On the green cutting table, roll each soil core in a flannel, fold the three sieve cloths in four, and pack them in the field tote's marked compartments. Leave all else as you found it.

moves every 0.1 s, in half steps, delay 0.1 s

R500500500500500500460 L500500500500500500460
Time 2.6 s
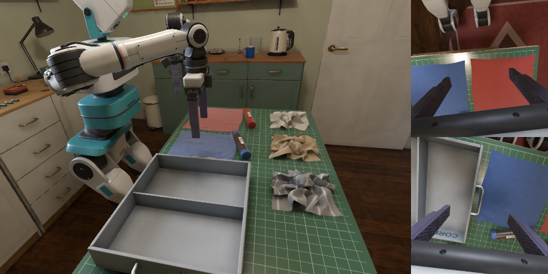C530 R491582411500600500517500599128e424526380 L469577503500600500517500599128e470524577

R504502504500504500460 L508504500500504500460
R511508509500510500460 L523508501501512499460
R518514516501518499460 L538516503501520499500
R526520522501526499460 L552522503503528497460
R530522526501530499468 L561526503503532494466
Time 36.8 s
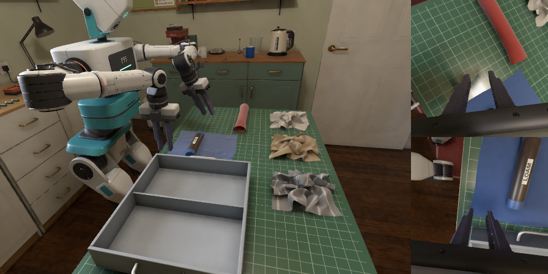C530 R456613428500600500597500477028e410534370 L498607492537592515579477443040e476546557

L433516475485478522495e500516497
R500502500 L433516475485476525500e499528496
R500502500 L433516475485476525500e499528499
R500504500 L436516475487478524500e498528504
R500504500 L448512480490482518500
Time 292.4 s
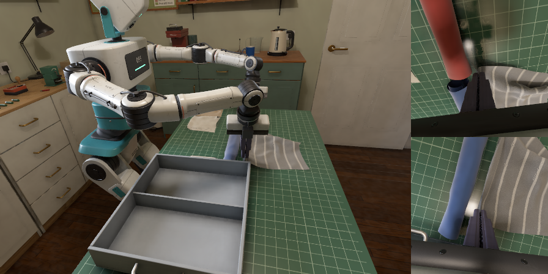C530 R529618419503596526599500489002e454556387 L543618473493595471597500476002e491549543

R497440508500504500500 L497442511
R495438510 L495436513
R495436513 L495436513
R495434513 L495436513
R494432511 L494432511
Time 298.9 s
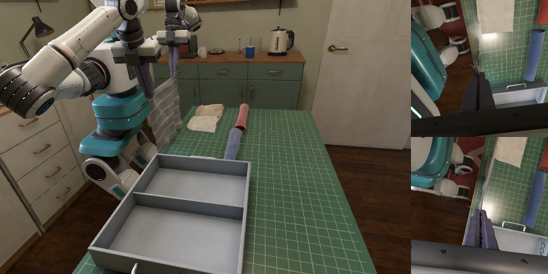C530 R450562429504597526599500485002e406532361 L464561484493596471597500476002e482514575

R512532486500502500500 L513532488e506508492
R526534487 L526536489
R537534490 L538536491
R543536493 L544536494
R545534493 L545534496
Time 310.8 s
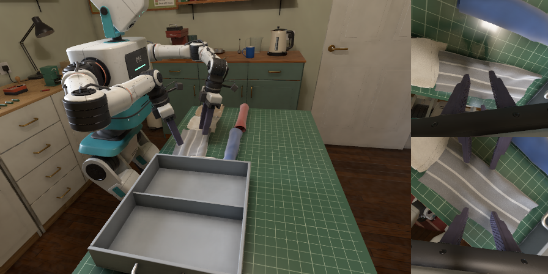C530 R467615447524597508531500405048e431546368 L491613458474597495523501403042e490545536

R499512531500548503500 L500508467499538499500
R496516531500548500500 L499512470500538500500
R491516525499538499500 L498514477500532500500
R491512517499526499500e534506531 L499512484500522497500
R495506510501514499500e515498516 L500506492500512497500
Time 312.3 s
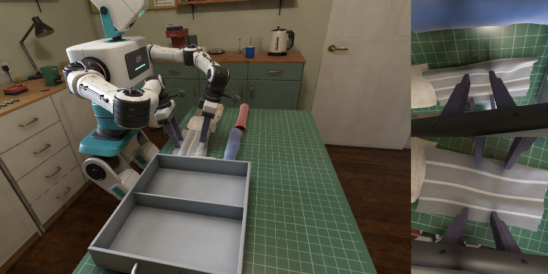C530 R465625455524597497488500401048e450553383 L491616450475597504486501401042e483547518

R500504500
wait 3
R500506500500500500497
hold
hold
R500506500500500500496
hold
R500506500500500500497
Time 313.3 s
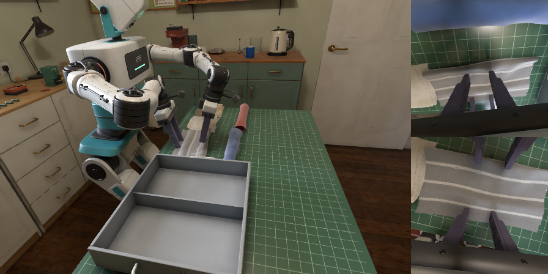C530 R465625456525597497488500401044e450553383 L491616450475597504486501401042e483547518

hold
R500506500501500501497
hold
R500506500500500500497
hold
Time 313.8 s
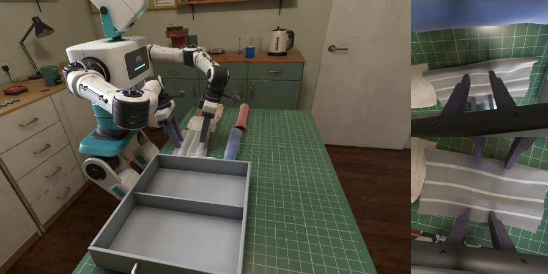C530 R465625456525597498488501401039e449553382 L491616450475597504486501401042e483547518

R500506500500500500497
hold
R500506500500500500497
hold
R500506500501500501497
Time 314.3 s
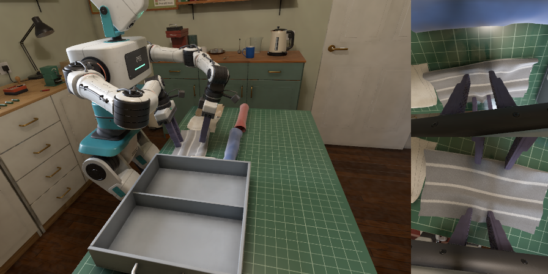C530 R466625456525597497488500401032e450553383 L491616450475597504486501401042e483547518

hold
R500506500500500500497
hold
R499506501500500500497
hold
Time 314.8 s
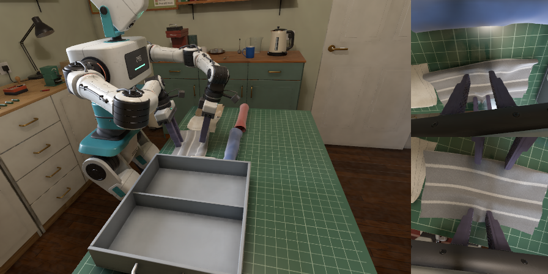C530 R466625455525597497488500401027e450553382 L491616450475597504486501401042e483547518

R499506501501500501497
hold
R499506501500500500497
hold
R499506501501500501497
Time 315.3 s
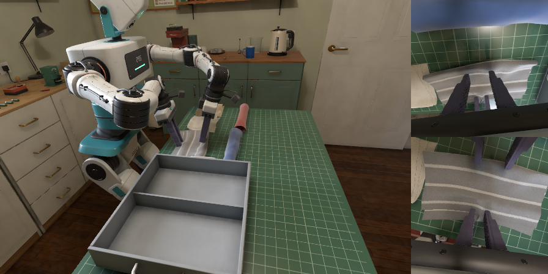C530 R466625456525597497488500401019e450553383 L491616450475597504486501401042e483547518

hold
R499506499500500503497
hold
R499506501500500500497
hold
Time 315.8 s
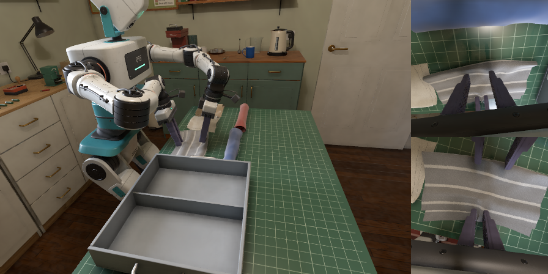C530 R466625456525597497488500401014e450553383 L491616450475597504486501401042e483547518

R499506501501500501497
hold
R499506499500500500497
hold
hold
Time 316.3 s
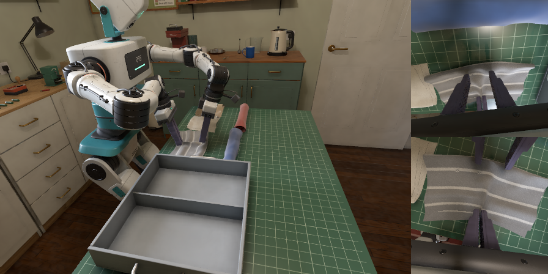C530 R466625456525597497488501401004e450553382 L491616450475597504486501401042e483547518

hold
hold
R499506499500500503508
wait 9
R499502499500500500505
R499500499
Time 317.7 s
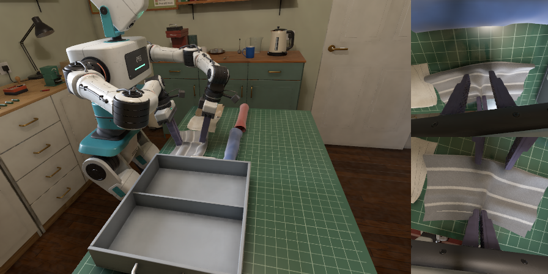C530 R466625456525597498488501401005e450553382 L491616450475597504486501401042e483547518

hold
R500496500
R500490500499500501505
R501484501
R503480500
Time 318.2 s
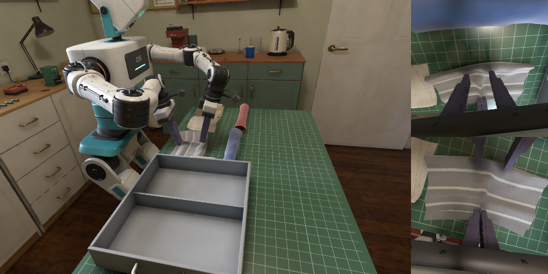C530 R465623456525597497488500401004e450553382 L491616450475597504486501401042e483547518

R501480499e500482497
R501482499e500482497
R503486500
hold
hold
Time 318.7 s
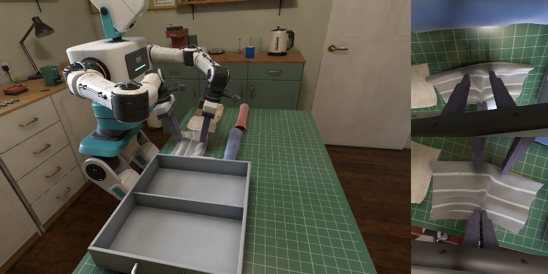C530 R466618455525597497488500401004e450549382 L491616450475597504486501401042e483548518

R500500500
hold
L500502500
L497512503500502500500
L494524503
L496528501500502500500
L499528501
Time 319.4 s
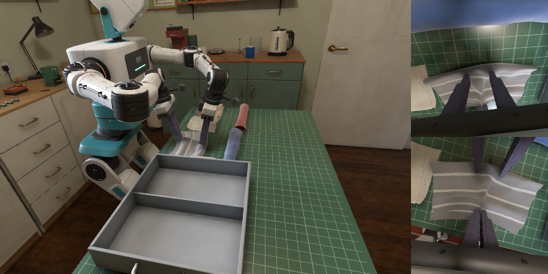C530 R466618455525597497488500401004e450549382 L490620451475597504485501401042e483549519

L500524500
L500520500
L500514500
L500510500e500498500
hold
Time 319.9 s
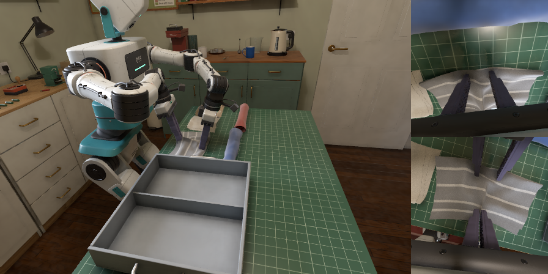C530 R466618455525597497488500401004e450549382 L490625451475597505485501401042e483552518

hold
hold
L500504500500500500497
hold
hold
L500504500500500500497
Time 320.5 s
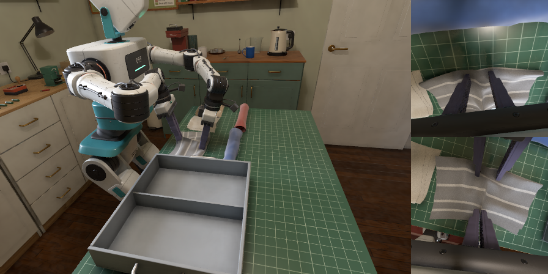C530 R466618455525597497488500401004e450549382 L490625451475597505485501401039e483552518

hold
L500504500500500500497
hold
L500504500499500501497
hold
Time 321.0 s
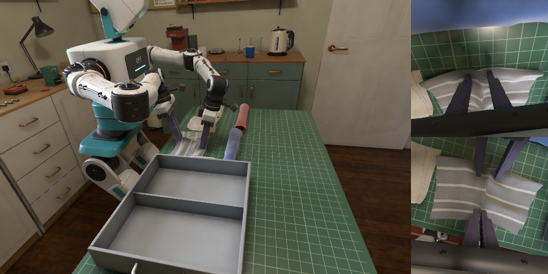C530 R466618455525597497488500401004e450549382 L490625451475597505485501401031e483551518

L500504500500500500497
hold
L500504500500500500497
hold
L499504499499500501497
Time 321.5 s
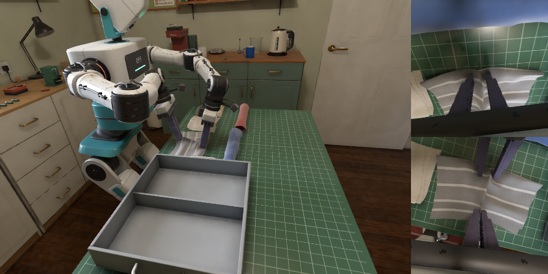C530 R466618456525597497488500401004e450549382 L490625451475597505485501401026e483552518

hold
L499504499500500500497
hold
L500504497500500500497
hold
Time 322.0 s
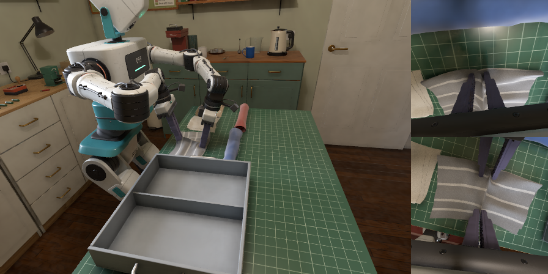C530 R466618456525597497488500401004e450549382 L490625451475597505485501401020e483552518

L499504499499502501497
hold
L500504500499500501497
hold
L499506499499500499497
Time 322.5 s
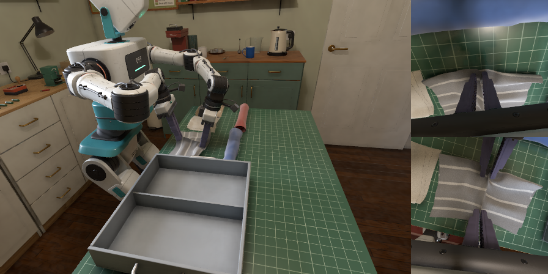C530 R466618456525597497488500401004e450549382 L490625451475597505484501401013e483552518

hold
L500504497500500500497
hold
L500504500499500501497
hold
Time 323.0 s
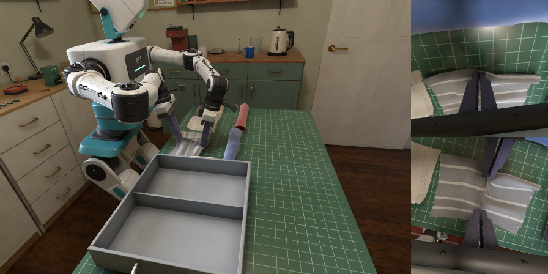C530 R466618455525597497488500401004e450549382 L490625450475597505484501401002e483552518

L500504500500500500500
hold
hold
L501504501500500500508
hold
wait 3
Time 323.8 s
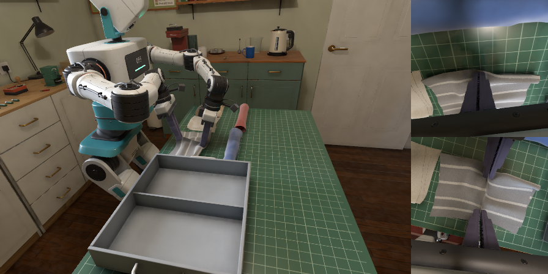C530 R466618455525597497488500401004e450549382 L490625450475597504484500401002e483552518

hold
hold
hold
L500502500500500500505
L500500500
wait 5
R500496500 L501492501
R500494500500502500500 L501484501
R500490500 L500474500
R500486500 L500468500
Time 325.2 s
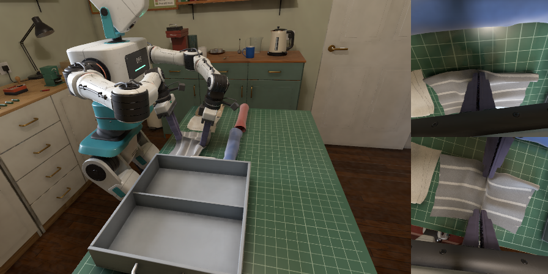C530 R466618455525597497488500401004e450549383 L490623451475597504484500401002e483551519

R500486500500502500500 L501464499
R500484500 L501464499
R501474499 L503462500
R501466499 L503458500
R501468499 L503464500e499478496
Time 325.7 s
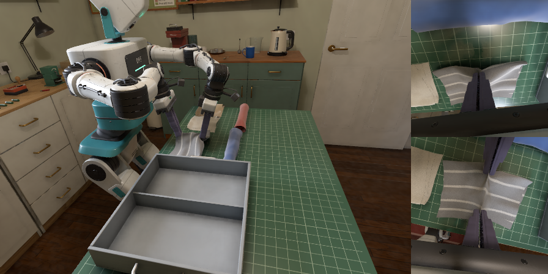C530 R466613455525597497486500401004e450546383 L491613450475597504484500401002e483546519

R501476501 L503474500e499482496
R501488501 L501486499e497486497
Le499496501
hold
hold
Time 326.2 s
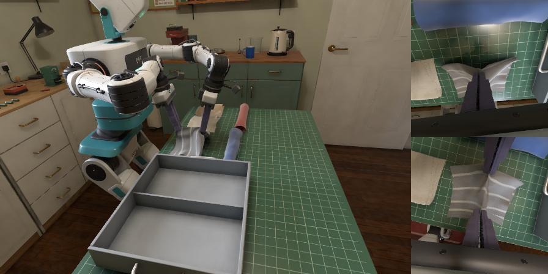C530 R467607455525597497486500401004e450543383 L491607450475597504484500401002e483542518

hold
hold
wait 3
R501488499 L503488500
R503472497 L506474500500498500500
R503458497501498501500 L506458500500496500500
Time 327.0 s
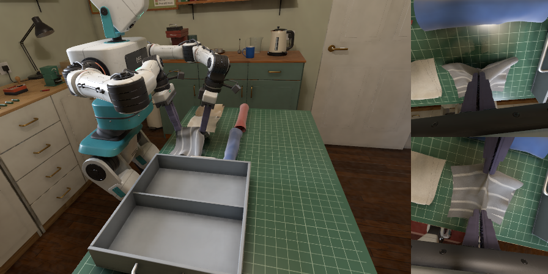C530 R467606455525597497486500401004e450542382 L491606450475597504484500401002e483542518

R504448496501496501500 L507448502500494500500
R510446493500494500500 L510446505500492500500
R513452490500492500500 L514452506500490500500
R516468488500482500500e478484482 L515468508500480500500
R519484488500470500500 L513484507500470500500
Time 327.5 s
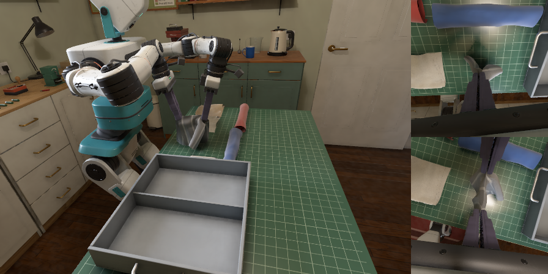C530 R469594454525597498490500400004e447536380 L494594451475597503490500401002e483536519

R522492485500464500500 L511492509500466500500
R523494484500464500500 L514494509500464500500e513494529
R523496481501464499500 L515494510501464501500e510492529
R523496481500464497500 L517494512501464501500e509494533
R523496481499464499500 L515496513500464500500e512494536
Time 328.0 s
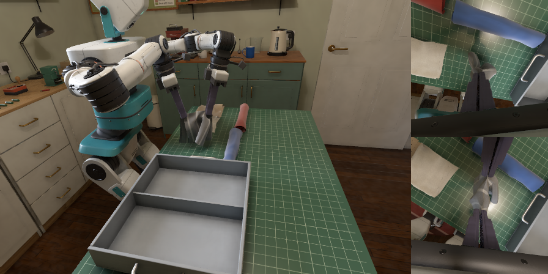C530 R474590450524597505520501402004e439537373 L497590453475597495520500402002e486534526

R523496484500464500500 L517496512500464500500
R523496484500464500500 L517496512499464501500
R525498482499464499500 L514498512500466500500
R524498485499464499500 L511498512500466500500
R526498487500464500500 L508498509500464500500
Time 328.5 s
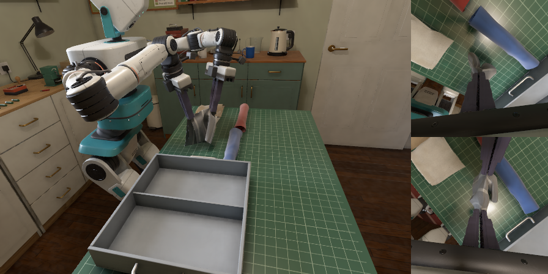C530 R481589445521597513552500415004e434541370 L502589457478597487552500415002e489533536

R529500487500464500500 L507500507500464500500
R530502488500464500500 L507500507500464500500
R530500491501464499500 L507500507500464500500e502488528
R530500491500464497500 L505500506500466500500
R529502490499464499500 L504500507500466500500
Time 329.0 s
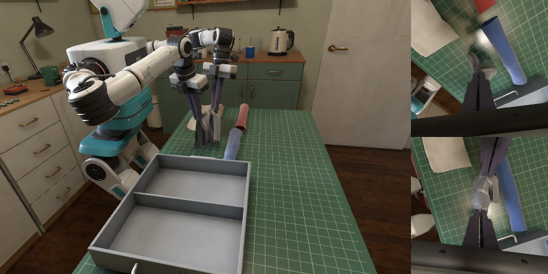C530 R489589441514597521580501440004e435543370 L504589459485597480580500441002e490531544

R529502490499466499500 L504502507500464500500
R530500491500466500500 L505502509500464500500
R529500490500466500500 L504500507500466500500
R522502491499472499500 L504500507500472500500
R516502493499480499500 L503500506500480500500
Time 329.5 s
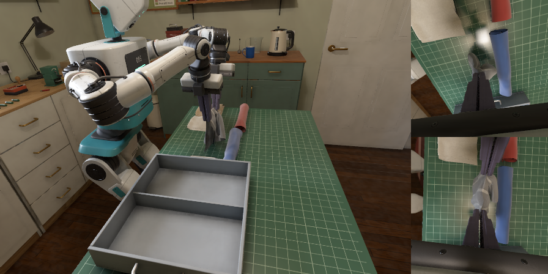C530 R497589438507597524595501470004e439544373 L506589461493597476596499471002e490529550

R509500497500488500500 L501500501499490501500
R503500500500496500500 L500500500
L500500500500500500500
hold
hold
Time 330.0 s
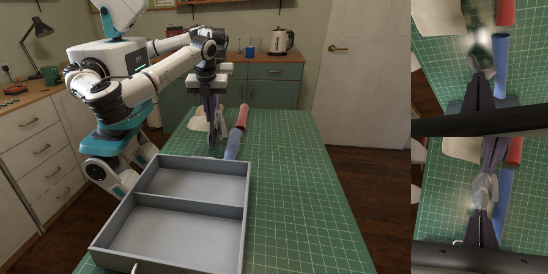C530 R500589438505597525598500480004e441545374 L506589462495597475598500480002e490529552

hold
hold
hold
hold
hold
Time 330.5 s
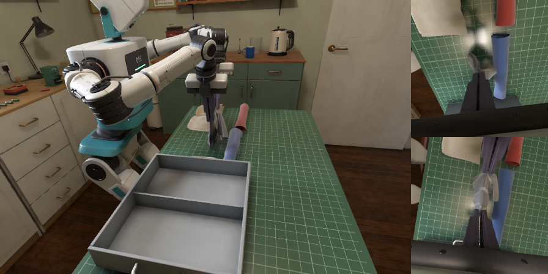C530 R500589438505597525598500480004e441545374 L506589462495597475598500480002e490529552

hold
hold
hold
R497506500 L499506501e499492501
R496512498 L497514503e500498503
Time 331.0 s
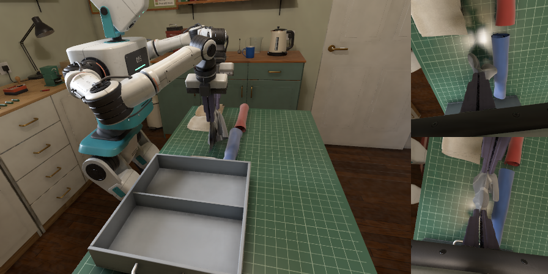C530 R500589438505597525598500480004e441545374 L506589462495597475598500480002e490529552

R493520498e490504493 L494520503500502500500
R490526501e489504491 L490524504
R483526502503500500500 L484526507
R474524502 L477524508
R467522503 L469522508
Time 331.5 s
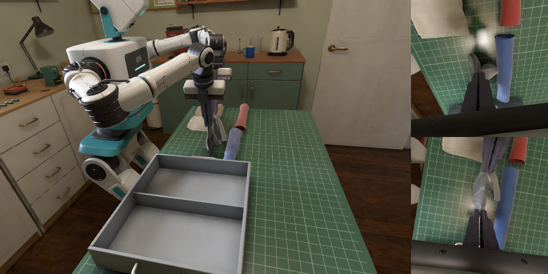C530 R497595438505597526598500480004e438546372 L503595463495597475598500479002e491530553

R463518505 L464518509
R460520504 L463518510
R460522504 L462522509
R463526505 L463526507
R463528505 L464528509
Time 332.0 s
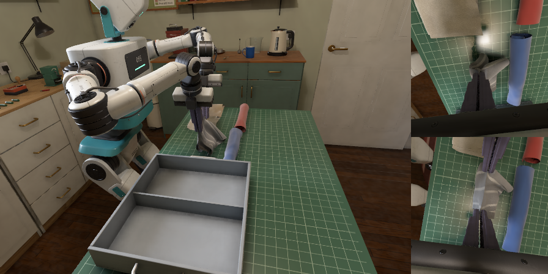C530 R487601440506596526598500480004e432549368 L494601465495597474598499479002e491532557

R463530505 L464530509
R464530506 L466530507e500502503
R466532505 L467532509
R467534503 L469534508
R467536503 L469534508
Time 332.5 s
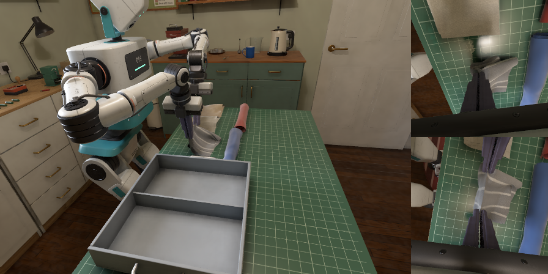C530 R477609441505596526598500480004e427552366 L484609466495597475598499479002e491534558

R469534505 L469534508
R469532505 L471532508
R470530503 L471530508
R473528503 L473528506
R474524502 L476522506
